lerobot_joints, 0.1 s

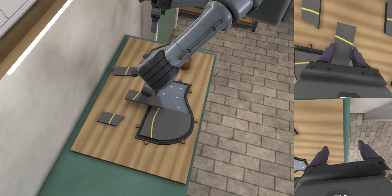R joints 21 -7 -29 74 66 -95 120, 502 -92 136, 3 3 -100, 40 -92 -2, 94. L joints 44 67 -102 114 -20 -49 -57, 320 330 78, 33 9 -94, 25 -97 0, 57. Torso joints 584. Base. Camera -109 1064 1111, 31 -55 -78, -86 -51 3
{"right_j1.pos": 20.7, "right_j2.pos": -6.7, "right_j3.pos": -28.9, "right_j4.pos": 73.6, "right_j5.pos": 65.6, "right_j6.pos": -95.5, "right_j7.pos": 120.5, "right_grip.pos": 100, "left_j1.pos": 43.6, "left_j2.pos": 66.8, "left_j3.pos": -102.2, "left_j4.pos": 113.8, "left_j5.pos": -20.3, "left_j6.pos": -49.0, "left_j7.pos": -57.0, "left_grip.pos": 61, "t1.pos": 583.5, "forward.pos": 0.0, "left.pos": 0.0, "turn_left.pos": 0.0}

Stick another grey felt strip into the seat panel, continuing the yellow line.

{"right_j1.pos": 20.6, "right_j2.pos": -6.7, "right_j3.pos": -28.9, "right_j4.pos": 73.6, "right_j5.pos": 65.6, "right_j6.pos": -95.4, "right_j7.pos": 120.5, "right_grip.pos": 100, "left_j1.pos": 41.7, "left_j2.pos": 66.1, "left_j3.pos": -107.2, "left_j4.pos": 118.5, "left_j5.pos": -12.1, "left_j6.pos": -55.2, "left_j7.pos": -60.0, "left_grip.pos": 50, "t1.pos": 583.8, "forward.pos": -0.1, "left.pos": 0.1, "turn_left.pos": 0.0}
